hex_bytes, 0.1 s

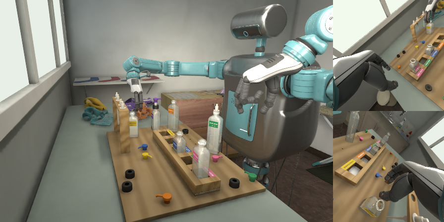R -132 269 973, 0 100 -1, 23 -1 -97, 38, tips 15 20 124, 24 74 126, 7 73 125. L 212 135 495, -1 98 21, 100 0 3, 25, tips 15 -19 124, 15 -74 125, 7 -44 74. Base. Camera 447, 0 28 96, 100 -2 0

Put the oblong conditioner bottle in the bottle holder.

7C77897EE7FB80E7C99A4800800800800800800800800800800800800800800800BCE800800800800800800800800800800800800
